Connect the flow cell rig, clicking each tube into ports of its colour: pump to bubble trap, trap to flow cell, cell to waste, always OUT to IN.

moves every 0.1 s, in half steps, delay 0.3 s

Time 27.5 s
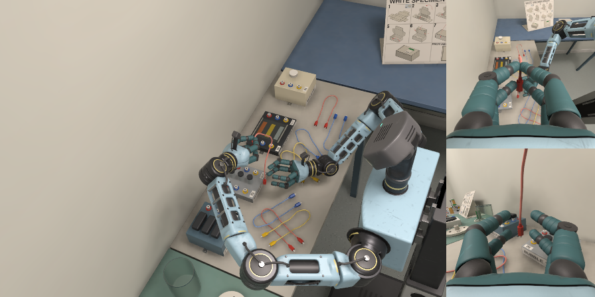C550 R498868516405481474473506596030t519477631i519523631m481523631r481477631e606838562 L483800499549543576585499447000t518505631i519492633m481487631r481510632e486795388

R489504498507484504500t500515494i500478490m500478490r500522490
R484500495505488503500t500493503i500510504m500510504r500490504
R478498490
R480496490
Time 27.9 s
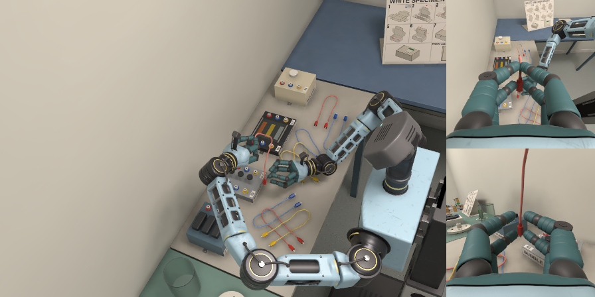C550 R497869516407480469468503595008t519486628i519511627m481511627r481489627e605837562 L483800499548543576585499447000t518505631i519492633m481487631r481510632e486795388

R485496490
R492496495
hold
hold
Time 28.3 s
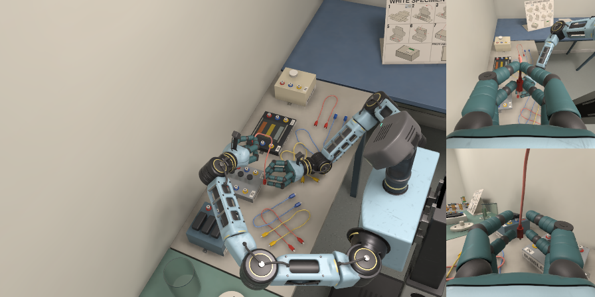C550 R493869515409479464463501593021t519480631i519518630m481518630r481482630e601838562 L483800499548543576585499447000t518505631i519492633m481487631r481510632e486795388

hold
Rt500505500i500495500m500495500r500505500
hold
Rt500505500i500495500m500495500r500505500
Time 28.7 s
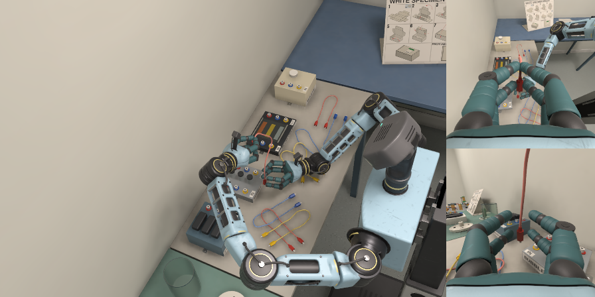C550 R492868514409480464463501593025t519479631i519520631m481520631r481480631e601838562 L483800499548543576585499447000t518505631i519492633m481487631r481510632e486795388

Rt500505500i500495500m500495500r500505500
Rt500505500i500495500m500495500r500505500
Rt500505500i500495500m500495500r500505500
Rt500505500i500495500m500499500r500501500
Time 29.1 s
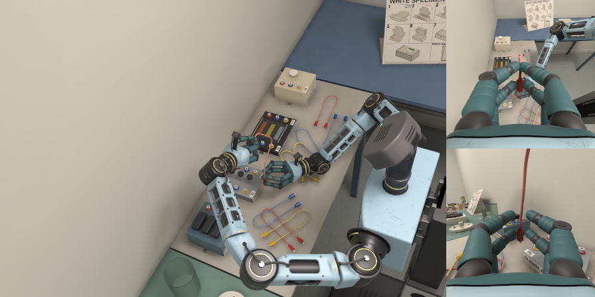C550 R492868514409480464463501593015t519485631i519515631m481515631r481485631e601838562 L483800499548543576585499447000t518505631i519492633m481487631r481510632e486795388

Rt500505500i500495500
Rt500505500i500495500m500500499r500500499
Rt500501500i500499500m500497499r500503499
Rt500508496i500487494m500484494r500516494
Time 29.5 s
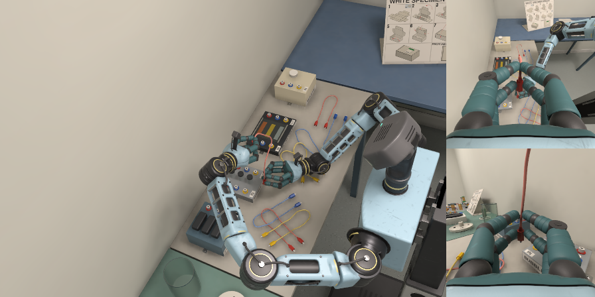C550 R492868514409480464463501593002t519491631i519510631m481513632r481487632e601838562 L483800499549543576585499447000t518505632i519492633m481487631r481510632e486795388

Rt500519489i500472482m500469483r500531483
Rt500528480i500461466m500457467r500543467
Rt500529478i500459463m500456463r500544463
hold
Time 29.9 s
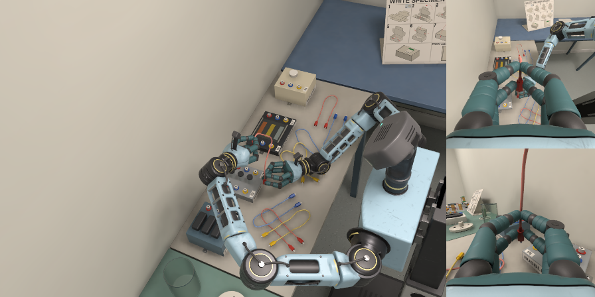C550 R492868514409480464463501593000t519495631i519506631m481511631r481488631e601838562 L483800499549543576585499447000t518505632i519492633m481487631r481510632e486795388

Rr500544463
Rt500525482i500462467m500458467r500542467 L498502499502498501500
R496500502t500521487i500467475m500464475r500536475 L481512497504492505500
R491500506501502498500t500518489i500471479m500468479r500532479 L457526496510482511500
R484500514502506497500t500516491i500474483m500471483r500529483 L439538495518468516500e503520454
R478500519500508496500t500514492i500476485m500473485r500527485 L431544494526454519500e506524438
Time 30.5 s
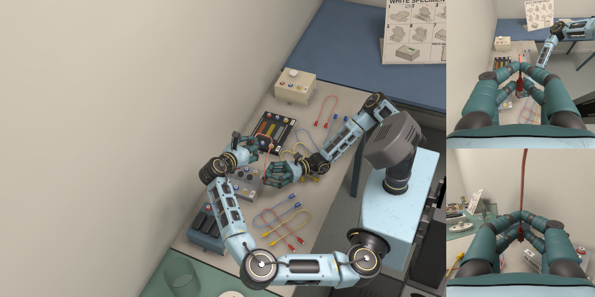C550 R492868514409480464463501593000t519497629i519505630m481510631r481489631e601838562 L483800499548543576585499447000t518505632i519492633m481487631r481510632e486795388

R477500521500508496500t500513493i500478487m500475487r500525487 L432544492530444517500t501492496i500515493m500511496r500488495
R478498519500508496500i500479488m500476488r500524488 L436542492534442514500t501490496i500517492m500513495r500486494
R480500520502510494500t500512494i500480489m500477488r500523488 L440540493535442508500t500489495i500518491m500515494r500484493
R481500519502510494500i500481489m500478488 L442538494538444503500t500488494i500520489m500517492r500482491
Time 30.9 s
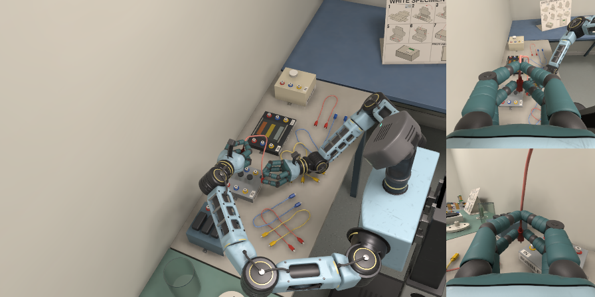C550 R490869517408481466466501594000t519496630i519506630m481511631r481489631e600838561 L474805499532538587592510461000t518505631i519492633m481487631r481510632e486798382

R481500519502512494500t500511494m500478489r500522489 L442538494540446497500t500487493i500522488m500519491r500480490
R479500518502512494500i500482489m500479489 L442540494542446494500t501486493i500524487m500520491r500479489
R478500519502514494500t500511495i500482490 L440544493542444489500
R475500520502514494500m500479490r500521490e486502496 L438548494540442485500e493546522
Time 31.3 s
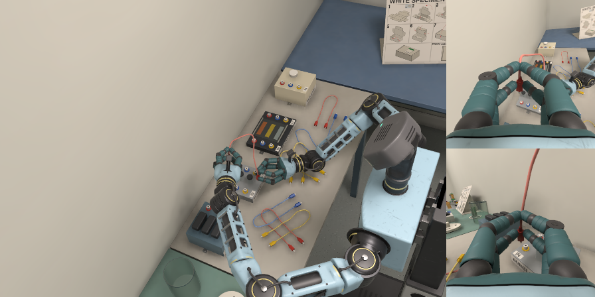C550 R486869520406484471470501596000t519495630i519506630m481511631r481489631e599838561 L462812499499521598598520497000t518505632i519492633m481487631r481510632e488803372

R474500522503514492500t500510495i500483491 L434556496536438480500e488544542
R471500524503516492500t500505498i500492496m500488495r500513495 L430566498529434476500
R468502527501518491500t500500499i500499499m500494498r500506498 L432578499521430471500
R468502527501518491500 L439586499510428466500
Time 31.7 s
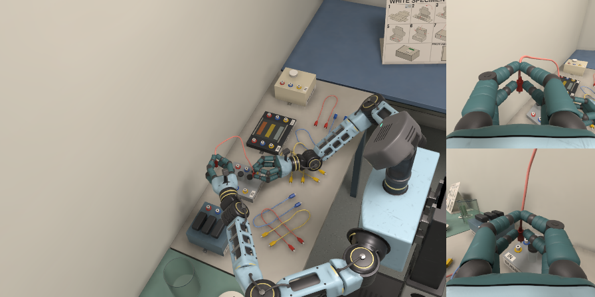C550 R482869524403488478478502597000t519495630i519506630m481511631r481489631e598839561 L451819498469498595594511531000t518505631i519492633m481487631r481510632e487809372

R467500526501518491500 L454598497498428463500
R466502528502518489500t500501500 L473606497486428463500
R464502527502518489500 L492614497479428470500
R466502528503516492500 L506616499477428480500
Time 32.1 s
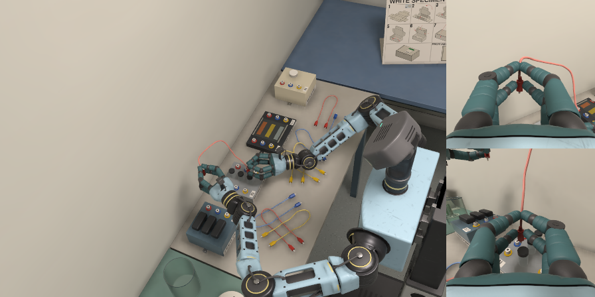C550 R476870528401493487487502599000t519494630i519507630m481512632r481488632e595840560 L438831497435494575576491565000t518505631i519492633m481487631r481510632e485815382

R469502526502514494500 L514610500477430499500
R472502522502512494500 L518596502477432518500
R479500518 L519576503479438529500
R484500511502506497500 L518556505482446531500
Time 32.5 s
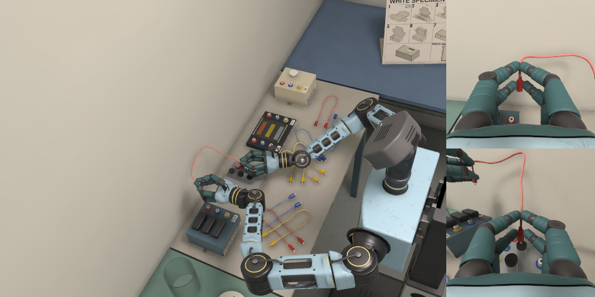C550 R470870533400498496496501600000t519493630i519507630m481512632r481488632e591841558 L434847496412511547546486588000t518505631i519492633m481487631r481510632e485821399

R490498508501504498500 L514538504488458523500
R493498503t500502499 L510524504491468513500
R497498501 L506512502
Ri500497498 L504504500499490502500
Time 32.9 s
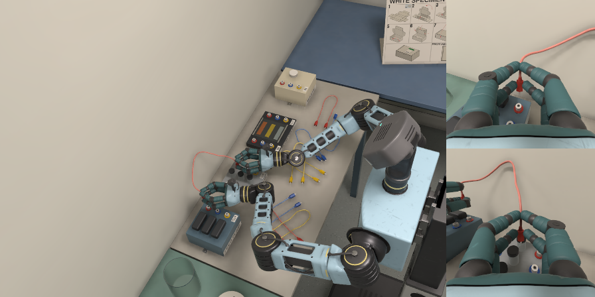C550 R466871537400501502502500600000t519493630i519507630m481512632r481488632e588842557 L435863495401505510510501600000t518505631i519492633m481487631r481510632e494832422

Ri500497499 Lt500488494i500521489m500517492r500481491
Lt500491496i500515493m500512496r500487495
Lt500493497i500514494m500510497r500489496
hold
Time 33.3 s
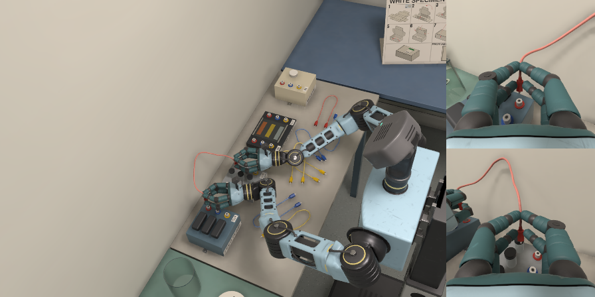C550 R464871538400502504504500600000t519494630i519507630m481512632r481488632e588842557 L436867496400497492492506599000t518505631i519492633m481487631r481510632e501836431

Lm500510496r500489495
hold
Ri500496499 L500498496
R502496494 L500494496
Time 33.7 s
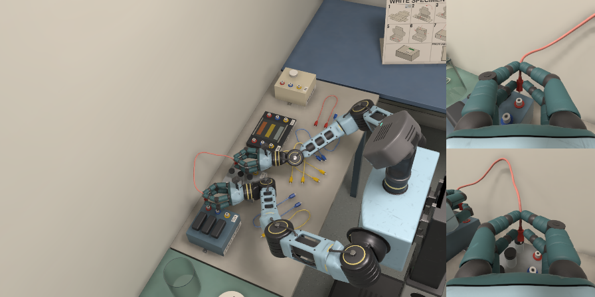C550 R464871538400502504504500600000t519494630i519507630m481512632r481488632e588842557 L436867496400497491491506599000t518505632i519492633m481487632r481510632e502836432

R502494489 L500484496
R508486477 L502460497
R512476458 L502428497
R517468444500498500500 L500402496502504501500
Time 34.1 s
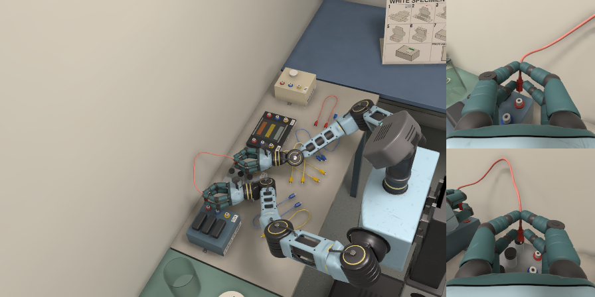C550 R464871538400502504504500600000t519494630i519507631m481512632r481488632e588842557 L436867496400497491491506599000t518505632i519492633m481487631r481510632e502836432

R518464438 L502392494506512499500
R518466442500496500500 L504396490513526499500t501491496i500515492m500512495r500487494
R516470449 L510410485524540499500t501490495i500517491m500514494r500485493
R515474455 L517422480533552500500t501489494i500519490m500516493r500483492
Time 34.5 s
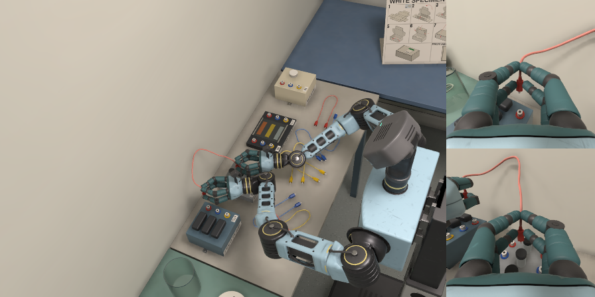C550 R466867531400502503503500600000t519494630i519507631m481512632r481488632e588841558 L436855496400497493493505600000t518505632i519492633m481487631r481510632e497831429

R512476458502498501500 L525434476540558497500t500487494i500521489m500518492r500481491
R511476460 L535446475542562494500t500486493i500523488m500520491r500479490
R511476460500496500500 L545458474541564488500i500524487m500520490r500479489
R511476460 L552470474537566486500
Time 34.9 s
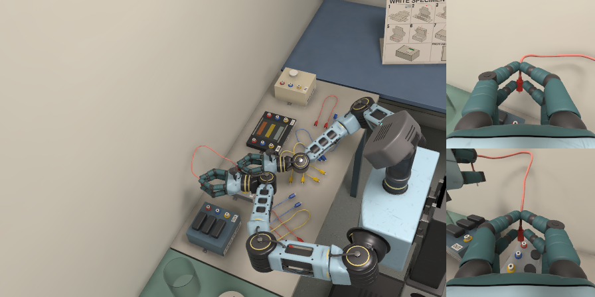C550 R469863523400502502502500600000t519494630i519507631m481512632r481488632e588840558 L438840495401498516516491598000t518505631i519493633m481487631r481510632e488823414

R514476459499496502500 L559478474531568482500e506478368
R514476459e486490500 L561484475522570483500
R515478458e482482503 L560482477512570484500
R514478459500498500500e476474504 L558480480505568489500
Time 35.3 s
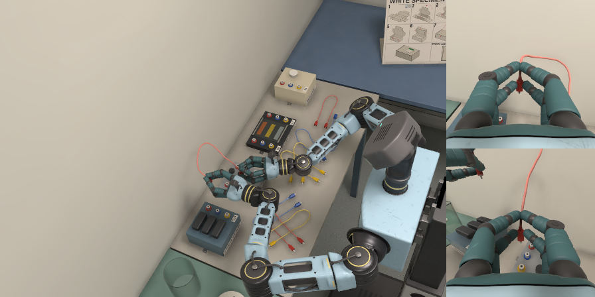C550 R471859517400502500500500600000t519494630i519507631m481512632r481488632e587839558 L445833491413497550548468581000t518505631i519493633m481487631r481510632e484819392

R513480461502496501500e475472503 L553474479496564495500
R512482463e477476502 L548470481488562500500
R514484464e479482499 L542464482484560506500
R515486465500498500500e478482498 L540460483481558511500
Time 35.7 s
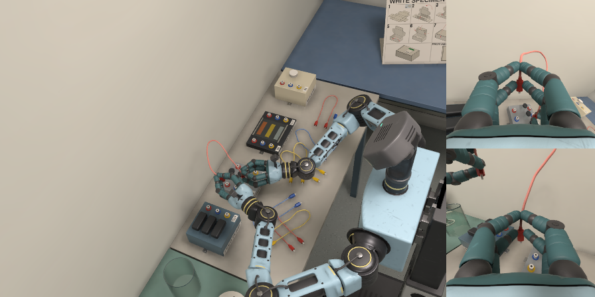C550 R473855510400501499499500600000t519494630i519507631m481512632r481488632e585836559 L456830488439498579572458555000t518505631i519493633m481487631r481510632e488815372

R515490465e478482498 L537456483478556517500
R516492463500498500500 L537450483473556521500
R519496462500498500500t500506498i500491496m500487495r500513495 L536446485469554526500
R521506464t500511496i500484492m500480491r500520491e481496493 L537440483466554528500
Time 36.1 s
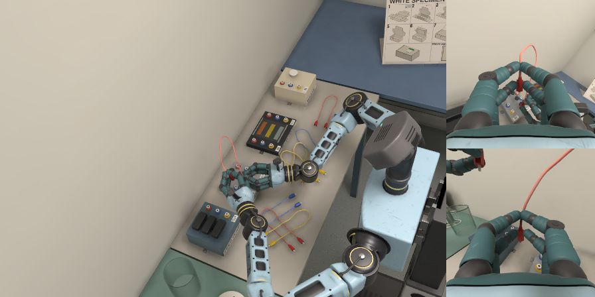C550 R475853503400501498498500600000t519494630i519507631m481512632r481488632e581833559 L463824486469504595588465531000t518505631i519493633m481487631r481510632e493810360

R524518466500498500500t500512494i500482490m500479489r500521489e481498493 L538434481462552530500
R525530468e485506490 L542428479460546529500
R527542472500496500500t500511495 L546422477459536526500
R525542476 L543426477467522522500
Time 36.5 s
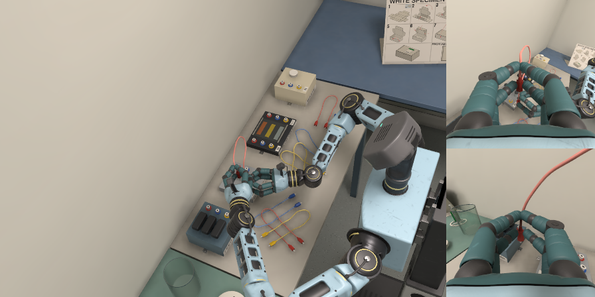C550 R478853497400501497497500600000t519495630i519506631m481511632r481489632e578832558 L470815484498519598598482506000t518505631i519493633m481487631r481510632e495802357

R520534484 L535444482478512517500
R514520490 L524466489490504512500
L512484493t501489495i500518491m500515494r500484493
Lt501493497i500513494m500510497r500489496
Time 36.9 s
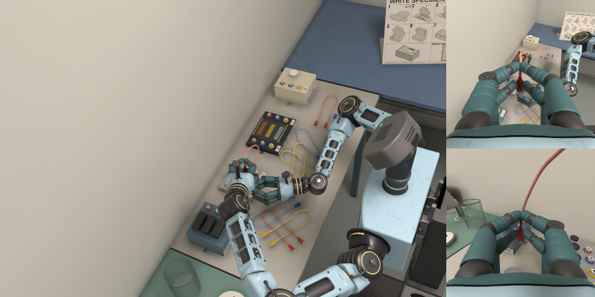C550 R481859493400501495495500600000t519495630i519506630m481511631r481489631e576834556 L477804480512538592599495489000t518505631i519493633m481487631r481510632e497791358

hold
Lm500510496r500489495
hold
hold
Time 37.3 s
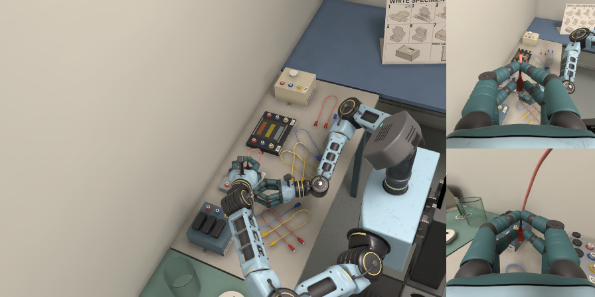C550 R483861492400501495495500600000t519495630i519506630m481511631r481489631e576835555 L479800479511542590599500488000t518505632i519493633m481487632r481510632e498788358

hold
L503500502
L505500503
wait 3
Rm500480490r500520490
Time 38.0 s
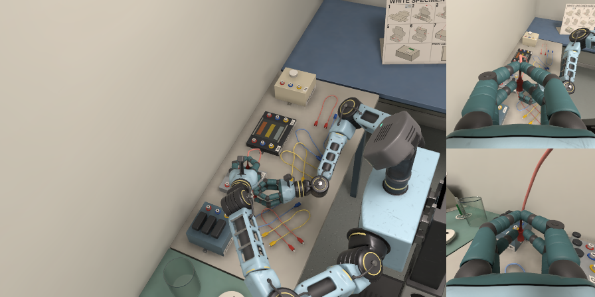C550 R483861492400501495495500600000t519495630i519506630m481511631r481489631e576835555 L479800479511542590599500488000t518505632i519492633m481487631r481510632e498788358

Rt500505497i500489494m500485493r500515493 L503498499
Rt500494499i500502498m500498497r500502497
Rt500485501i500513501m500508500r500492500
Rt500486501i500515501m500509500r500491500
Rm500510500r500490500
Rm500505500r500495500
Ri500502500m500501500r500499500
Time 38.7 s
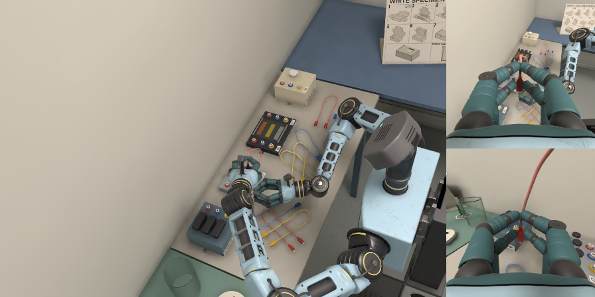C550 R483861492400501495495500600004t519489630i519509630m481513631r481487631e576835555 L480800479511542590599500488000t518505632i519492633m481487631r481510632e498788358

R504500500t500494500i500505500m500504500r500496500
R519500500t500488500i500512500m500511500r500489500
R539500501i500511500
R566498504
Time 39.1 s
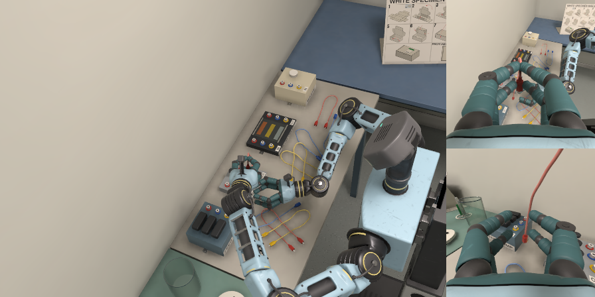C550 R483861492400501495495500600025t519480631i519521631m481522631r481478631e576835555 L480800479511542590599500488000t518505632i519492633m481487631r481510632e498788358

R587498505
R591496506
R582498505
R556498502
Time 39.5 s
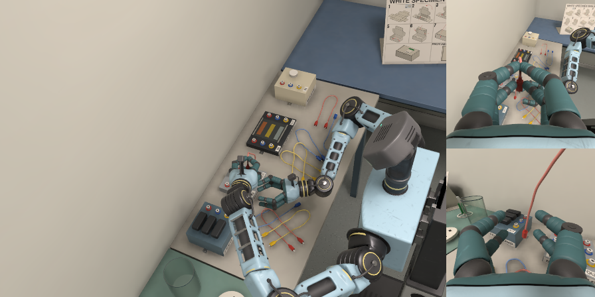C550 R488861492400501495495500600047t519468631i519531631m481531631r481469631e580836557 L479800479511542590599500488000t518505632i519492633m481487631r481510632e498788358

hold
hold
hold
hold
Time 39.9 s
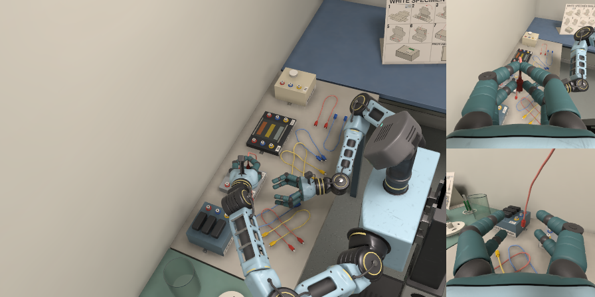C550 R500861493400501495495500600048t519468631i519532631m481532631r481468631e588836560 L480800479511542590599500488000t518505632i519493633m481487631r481510632e498788358

hold
hold
hold
hold
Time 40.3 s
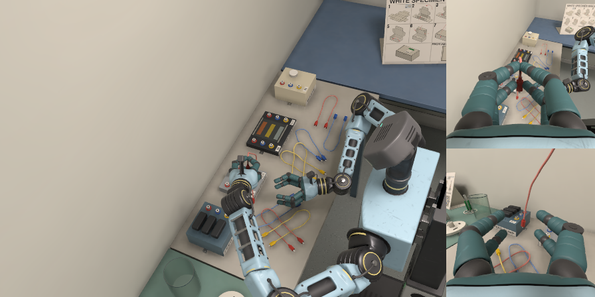C550 R502861493400501495495500600048t519468631i519532631m481532631r481468631e589836560 L480800479511542590599500488000t518505632i519493633m481487631r481510632e498788358

hold
hold
hold
hold
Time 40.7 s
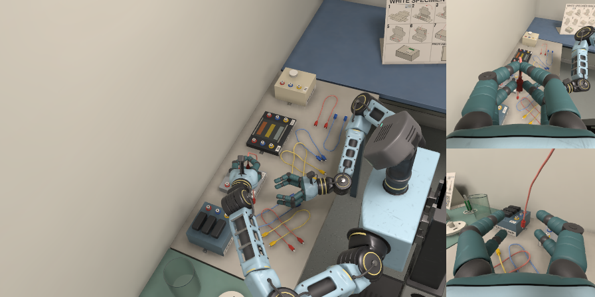C550 R502861493400501495495500600048t519468631i519532631m481532631r481468631e589836560 L480800479511542590599500488000t518505632i519493633m481487631r481510632e498788358

hold
hold
R503500499499502502500t500501500i500499500m500499500r500501500
R495508497497508505500t500511500i500489500m500489500r500511500
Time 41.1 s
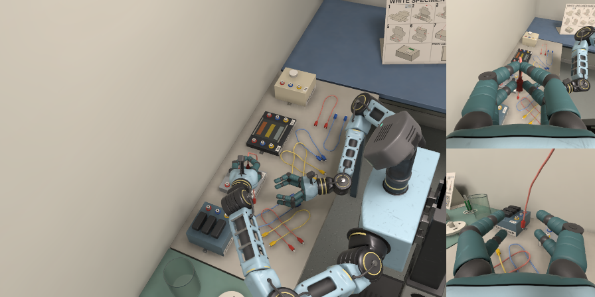C550 R502861493400501495495500600048t519468631i519532631m481532631r481468631e589836560 L480800479511542590599500488000t518505632i519493633m481487631r481510632e498788358

R483518494495516508500t500504499i500494499m500494499r500506499
R470530491491528513500t500503500i500497500m500497500r500503500
R464538486488540519500t500504500i500495500m500495500r500505500e434576425
R460540484487546520500t500504501i500496501m500496501r500504501
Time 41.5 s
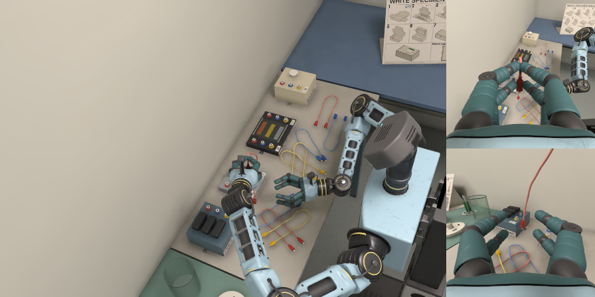C550 R502862492400499497497501600038t519473631i519527631m481527631r481472631e588837560 L480800479511542590599500488000t518505632i519493633m481487631r481510632e498788358

R463538484485544519500t500504500i500496500m500496500r500504500
R474530486489532514500t500503500i500494499m500494499r500506499
R485520490493520507500t500509498i500486496m500486496r500514496
Rt500503499i500496499m500496499r500504499
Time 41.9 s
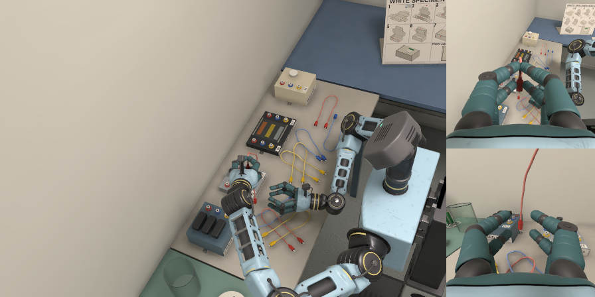C550 R495868491402490519518508598030t519477631i519523631m481523631r481477631e579848549 L480800479511542590599500488000t518505632i519493633m481487631r481510632e498788358

Rt500498500i500503501m500503501r500497501
Rt500496501i500507502m500507502r500493502
hold
hold
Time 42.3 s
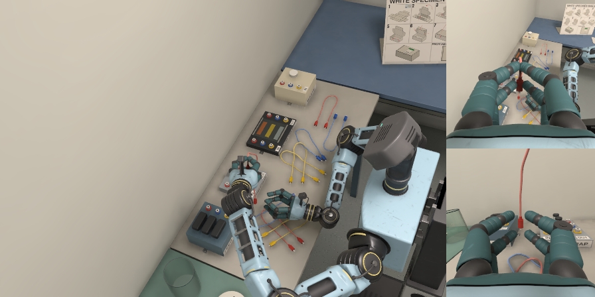C550 R492871490406486531529513595015t519483630i519514629m481514629r481486629e574855539 L480800479511542590599500488000t518505632i519493633m481487631r481510632e498788358

R494498501500502500500t500497500i500503500m500503500r500497500
R486498503
R481496504499504497500r500498500
R477496507499504497500
